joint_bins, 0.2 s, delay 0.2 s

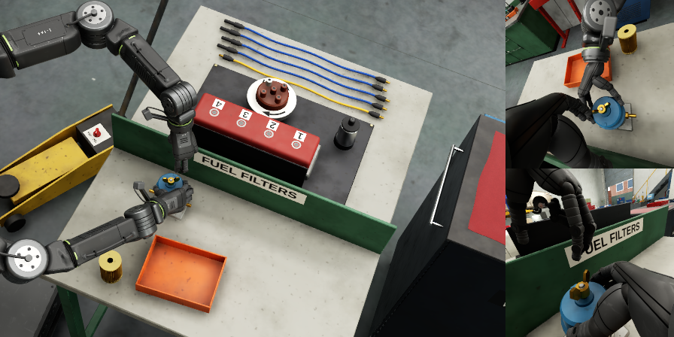R joints 66 -3 -82 49 108 -29 14, 571 213 96, -36 69 -64, 89 47 1, 65, tips 13 2 105, 18 79 105, 4 79 105, -10 81 102, -23 76 91. L joints 97 48 -101 81 102 -70 -22, 565 260 183, -22 28 -94, -56 75 35, 67, tips 13 -1 105, 20 -81 106, 5 -80 105, -8 -34 55, -18 -32 50. Torso joints 801. Base. Camera 849 -733 1800, -4 53 -85, 96 26 12

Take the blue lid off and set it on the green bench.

128 128 128 128 128 128 128 157 128 126 129 128 129 129 128 128 128 128 128 128 128 128 128 123 130 132 130 132 135 120 107 128 125 128 128 134 128 128 134 128 128 128 128 128 128 128 128 128 128 128
